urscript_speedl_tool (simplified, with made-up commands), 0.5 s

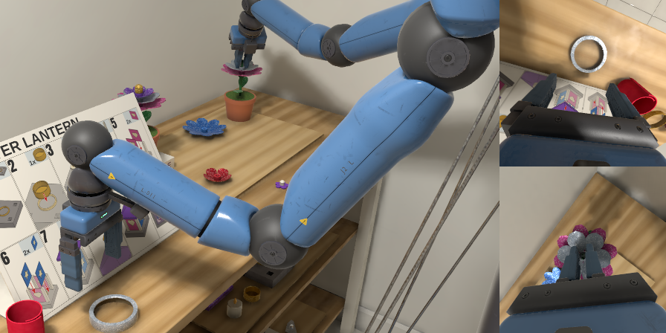R 14 539 1725, -12 88 45, 97 0 26, 16. L -219 631 839, 0 100 0, -42 0 -91, 94. Base. Camera 720, 3 45 89, 100 -7 0

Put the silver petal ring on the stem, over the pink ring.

right: speedl(in_tool([0.000, -0.001, 0.000, 0.00, 0.00, 0.00]), a=5)
right: rq_move(171)
left: speedl(in_tool([0.000, 0.000, 0.000, 0.00, 0.00, 0.00]), a=5)
left: rq_move(0)
set_base([0.000, 0.000, 0.000])
